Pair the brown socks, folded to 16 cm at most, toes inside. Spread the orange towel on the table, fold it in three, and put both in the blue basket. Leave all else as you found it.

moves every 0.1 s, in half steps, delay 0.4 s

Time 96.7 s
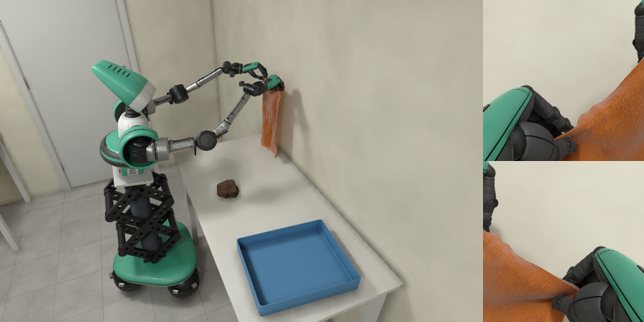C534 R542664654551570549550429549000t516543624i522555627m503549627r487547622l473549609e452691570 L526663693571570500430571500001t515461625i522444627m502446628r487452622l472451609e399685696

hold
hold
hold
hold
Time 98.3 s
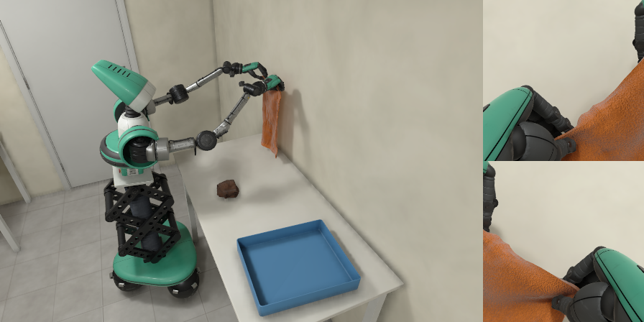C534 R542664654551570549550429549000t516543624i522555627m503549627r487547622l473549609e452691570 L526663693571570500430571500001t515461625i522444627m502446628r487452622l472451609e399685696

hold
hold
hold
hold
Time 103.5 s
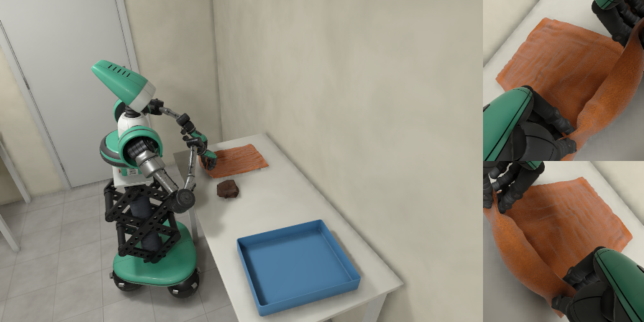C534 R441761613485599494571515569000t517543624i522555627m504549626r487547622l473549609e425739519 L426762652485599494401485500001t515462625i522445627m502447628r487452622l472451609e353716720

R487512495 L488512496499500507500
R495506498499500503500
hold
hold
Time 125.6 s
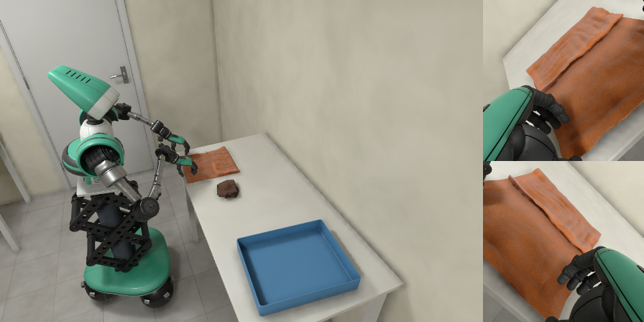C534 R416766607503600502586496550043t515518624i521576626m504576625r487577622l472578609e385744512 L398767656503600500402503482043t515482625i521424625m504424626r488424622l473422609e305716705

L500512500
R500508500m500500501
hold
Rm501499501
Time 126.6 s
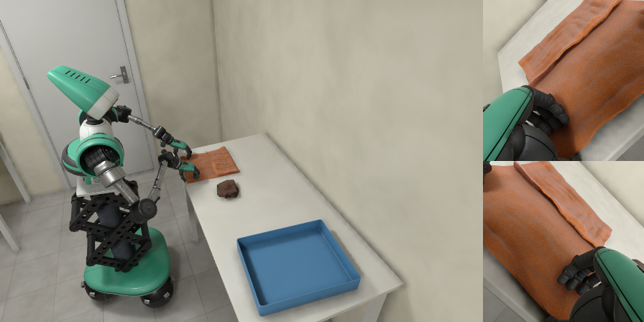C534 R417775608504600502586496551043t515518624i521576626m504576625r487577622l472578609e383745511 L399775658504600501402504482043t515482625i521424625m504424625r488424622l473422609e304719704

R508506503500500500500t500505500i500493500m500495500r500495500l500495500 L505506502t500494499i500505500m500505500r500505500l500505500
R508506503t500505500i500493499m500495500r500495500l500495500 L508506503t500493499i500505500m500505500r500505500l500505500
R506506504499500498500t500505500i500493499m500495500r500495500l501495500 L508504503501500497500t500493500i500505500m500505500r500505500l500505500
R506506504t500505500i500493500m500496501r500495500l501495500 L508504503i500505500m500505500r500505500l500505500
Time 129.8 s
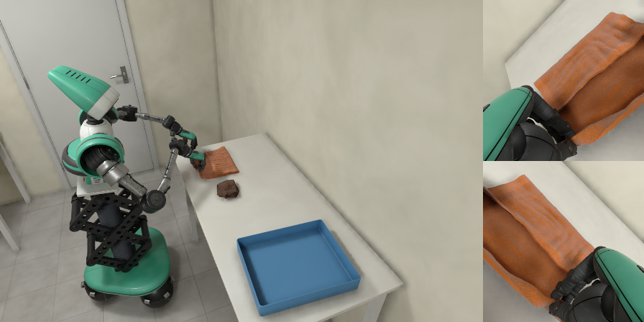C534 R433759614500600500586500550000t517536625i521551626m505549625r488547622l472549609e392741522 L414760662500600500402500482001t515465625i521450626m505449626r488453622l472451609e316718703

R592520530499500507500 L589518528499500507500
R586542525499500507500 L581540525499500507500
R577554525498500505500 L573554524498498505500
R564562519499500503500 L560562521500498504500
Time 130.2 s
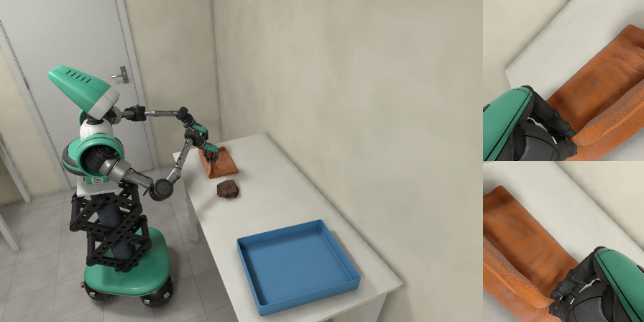C534 R450752619493600498586507551000t517536625i521551626m505549625r488547622l472549609e399734533 L432753667493600497402493482001t515465625i521450626m505449626r488453622l472451609e331716698

R549558515499502503500 L547558515
R533548508 L530546509501500502500
R519534505 L516534507
R508518503 L506518504
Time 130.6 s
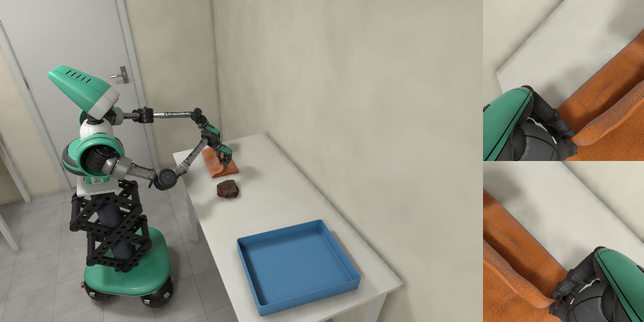C534 R466761625487599496585513551000t517536625i521551626m505549625r488547622l472549609e403727544 L447761672488599495403487482001t515465625i521450626m505449625r488453622l472451609e345715689

hold
hold
R499500498
hold
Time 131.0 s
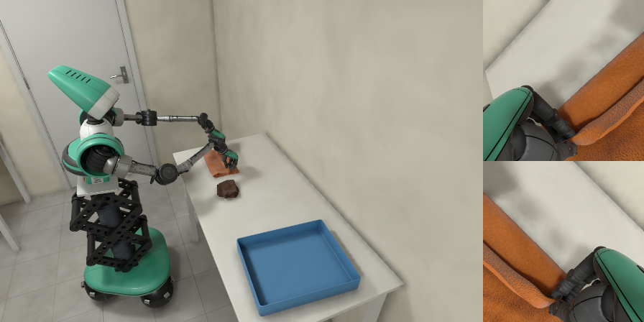C534 R472769626486599496585514550000t517536625i521551626m505549625r488547622l472549609e403725551 L453770674486599495403485482001t515465625i521450626m505449625r488453622l472451609e352716681

hold
Rt504541478i497478489m500491495r499503500l499502501 Lt506458477i498522489m500510494r499497500l500498500
Rt501519491i499497497m499507499r499512501l498511502 Lt503480491i500503497m499495498r499488501l498489502
Rt499490499i500521501m498520501r499528501l498523501 Lt501509499i500480501m500477501r498473501l498477501
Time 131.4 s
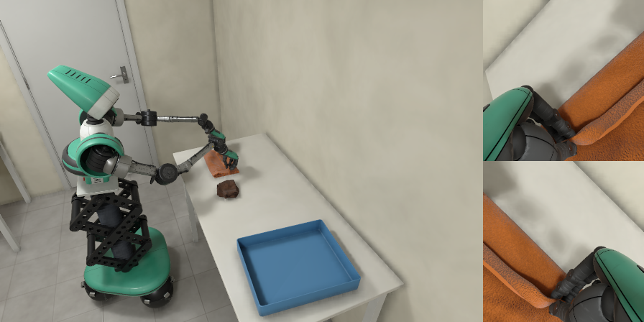C534 R472769626486599496585514550000t517536625i521551626m505549625r488547622l472549609e403725551 L453770674486599496403486482001t515465625i521450626m505449625r488453622l472451609e352716681

Rt498478500i499526500m498524501r500528500l500525500 Lt500521500i500476500m501474500r499470501l501473500
Rt498472501i499525499m499520500l502520498 Lt500527501i499473499m501477500r501481499l501482499
Rt499483501m500514500r501509499l502511498 Lt500517500i500485498m500490499r502491498l501490499
Rt500495500i500505500m500507500l502506499 Lt500505500i500494500l501495499
Ri501500500m500503500 Lm500501500l501496499
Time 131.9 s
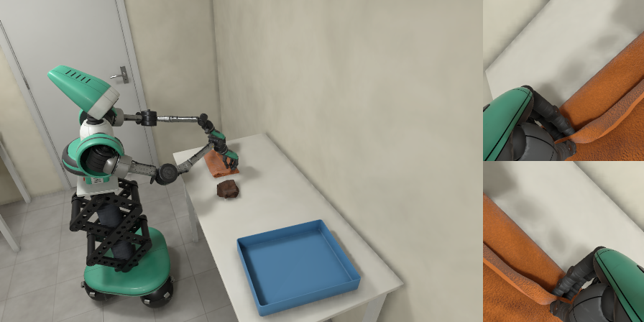C534 R472769626486599496585514550004t517538623i521556626m505558625r487560623l470560611e403725551 L453770674486599496403486482006t515463623i521444626m503441625r486441623l470440611e352716681

hold
Ri500499500 Li500501500
R503500501500498500500 L503498501
R505498502 L507498501500502500500
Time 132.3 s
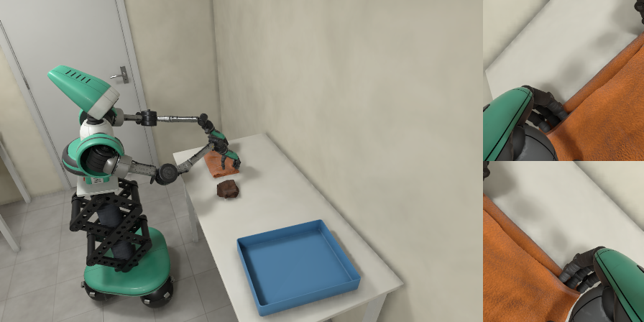C534 R472769626486599496585514550052t515513624i520581625m504579626r488580622l472580609e403725551 L453770674486599496403486482052t515487624i521420625m504420625r488421621l471420610e352716681

R511496506500496500500 L512498504500504500500
R518496508498494501500 L519498503500506500500
R525496509497490499500 L524496505502506499500
R530496509497488499500 L529494508503508501500
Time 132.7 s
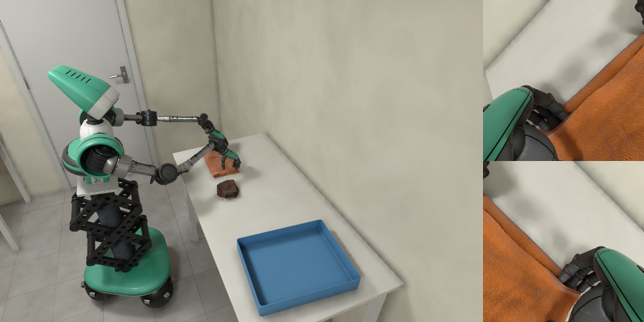C534 R473770626486599496585514551051t515514624i521579626m504580625r488580622l473582609e403725551 L453770674486599496403486482051t515486625i521421626m504420625r488420621l472418609e352716681

R532492511497488499500 L532492509503510501500
R532488511497488499500 L531488507501510502500
R525480509497488499500 L526480505502510499500
R513472510497488499500 L517470500502510499500
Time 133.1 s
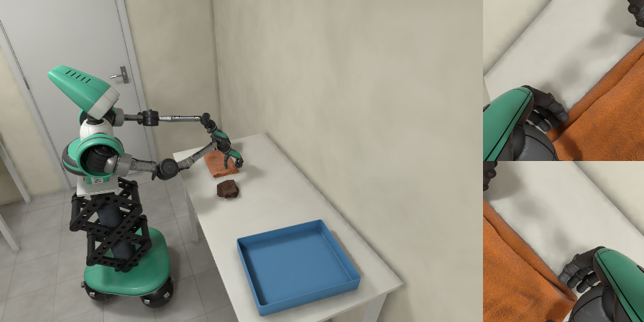C534 R477769628487599494582514555051t515514624i521579626m504580625r488580622l473582609e404721556 L458769675486599497402486485051t515486625i521421626m504420625r488420621l472418609e355715678

R502464506497488499500 L507466495502510499500
R493462505499490498500e510496483 L499464487501506502500
R487470501e514514471 L496468484501504502500
R485482500498498501500e509516475 L495478483
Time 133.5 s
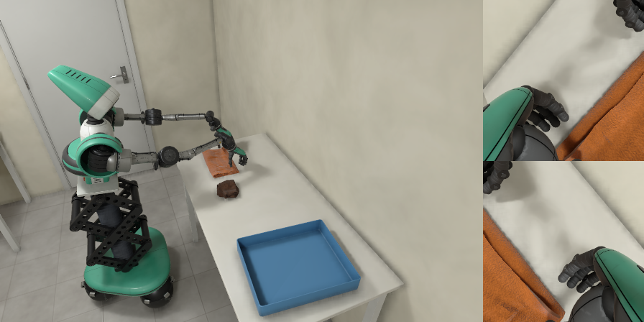C534 R482766630487599491577516562051t515514624i521579626m504580625r488580622l473582609e404710565 L463767677485599498401485492051t515486625i521421626m504420625r488420621l472418609e363709669

R487492501e503510486 L495490487
Re500504494
R498498501
hold
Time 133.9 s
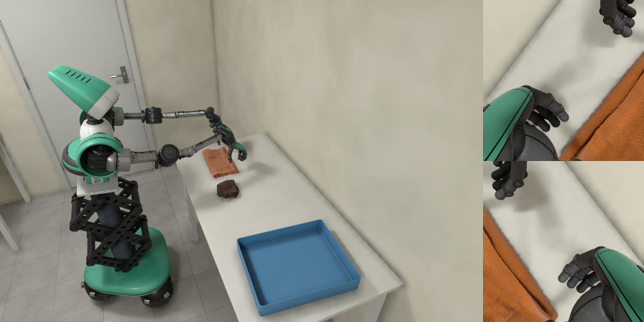C534 R481760631488599490574516566051t515514624i521579626m504580625r488580622l473582609e405707564 L463760674484599500401484497051t515486625i521421626m504420625r488420621l472418609e364706669

hold
L500498500
hold
hold
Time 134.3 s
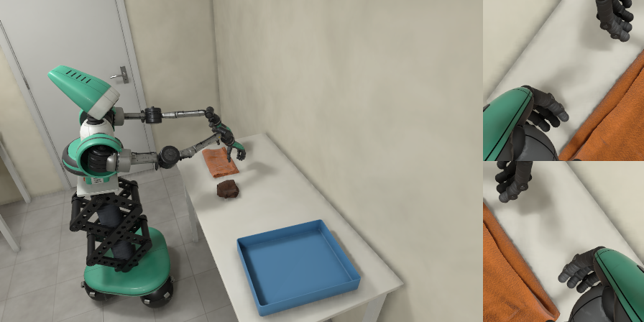C534 R480759631488599489574516566051t515514624i521579626m504580625r488580622l473582609e406708563 L463759673484599500401484497051t515486625i521421626m504420625r488420621l472418609e363707671

L499498498
hold
L500498500
hold
L500498500
R498502501t500497500i500503500m500503500r500503500l500503500 L499502498t500502500i500497500m500497500r500497500l500497500
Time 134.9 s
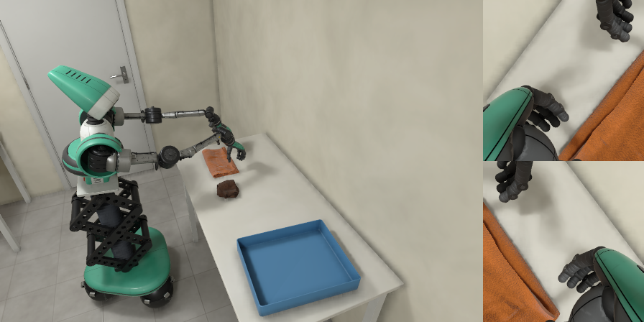C534 R480759631488599489574516566051t515514624i521579626m504580625r488580622l473582609e406708563 L463759673484599500401484497051t515486625i521421626m504420625r488420621l472418609e363707671

R496518506502500499500l500504500 L499518498499500498500t500503500i500496500
R493538509i500503500l500503500 L499538498m500497500
R491554510502500499500 L499556498499500498500
R491558510 L501560497
R496550506502500499500 L501550497
R499536503 L499536498
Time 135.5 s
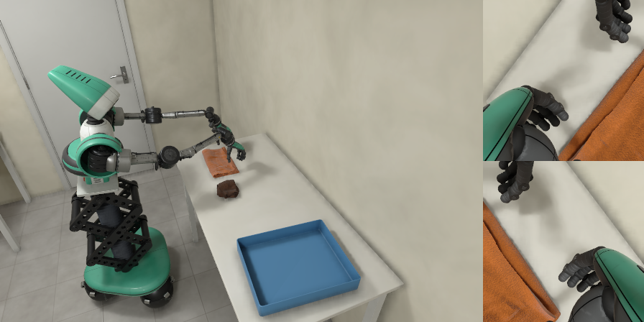C534 R480760631488599489574516566054t515512624i521581626m504582625r488582622l473585609e406709563 L463760673484599500401484497054t515487625i521418626m504418625r488418621l472415609e363707671

R498524501 L499524498
R498518501 L500518500
R500512500 L500510500
hold
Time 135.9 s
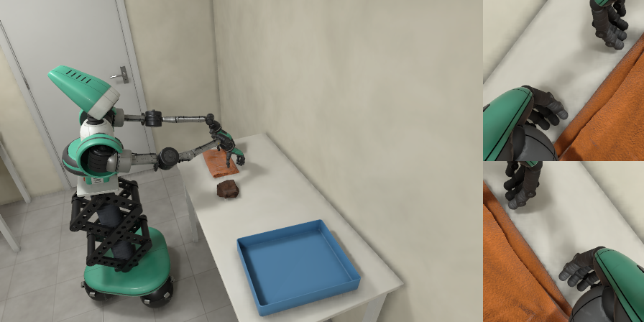C534 R478771633489599490574515566056t515511624i521583626m504583625r488583622l473586609e404712565 L463771673485599499401485497057t515489625i521417626m504417625r488417621l472415609e363711668

L498508501500502500500
hold
hold
R499506498i500502500m500501500
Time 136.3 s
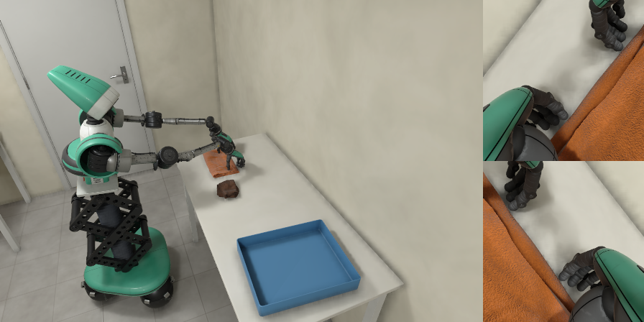C534 R478774633489599491574514566056t515511624i521582625m504583625r488583622l473586609e403711567 L463774672486599499401486497057t515489625i521417626m504417625r488417621l472415609e364712666

Li501499500
hold
R499506498t500505500i500495500m500495500r500495500l500496500 Lt500495500i501505500m500505500r500505500l500505500
R496506495 L496508500i500505500
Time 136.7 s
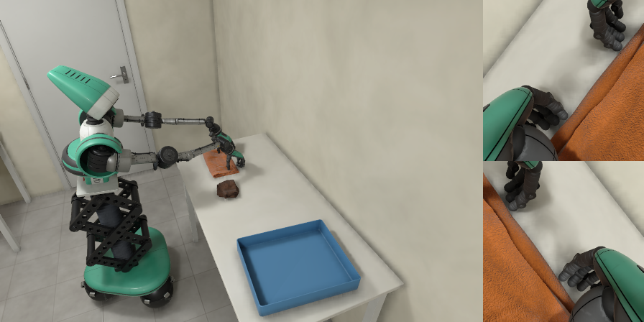C534 R478774633489599491574514566056t515510624i521582625m504582625r488583622l473586609e403711567 L463774672487599499401487498057t515489625i521418625m504417625r488417621l472415609e363712667

R495506493t500505500m500495500r500495499l500496500 L494508500m500505500r500505500l500505500
R495506493t500505500i500495500m500495500r500494499l500496500 L490508502t500495500i500505500m500505500r500505500l500505500
R495506493t500504500i500495500m500495500r500495500l500496500 L490508502i500505500m500505500r500505500l500506500
R493508494t500504500i500495500m500495500r500495500l500496500 L489508500t500496500i500505500m500505500r500505500l500505500
